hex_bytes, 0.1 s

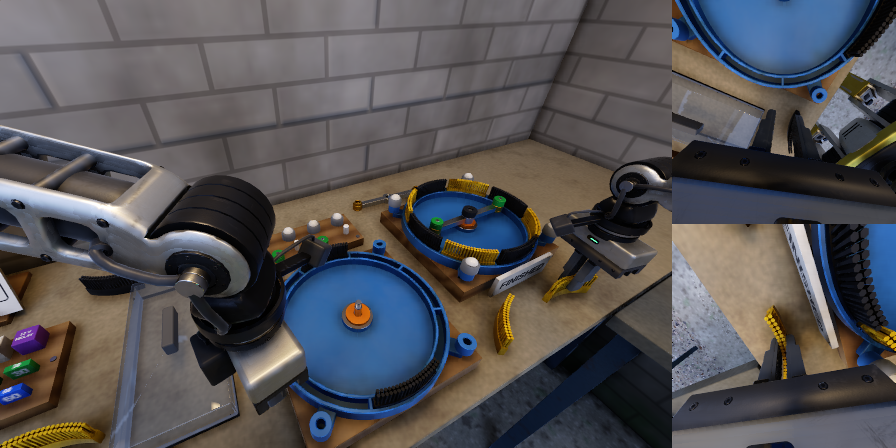R 431 410 345, 0 100 0, -25 0 97, 8. L -74 329 138, 0 100 0, 60 0 -80, 24. Base. Camera 447, 0 63 78, 100 0 0

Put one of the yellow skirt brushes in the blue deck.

800800800800800800FEE6D771C7FB80A7FC793C81800800800
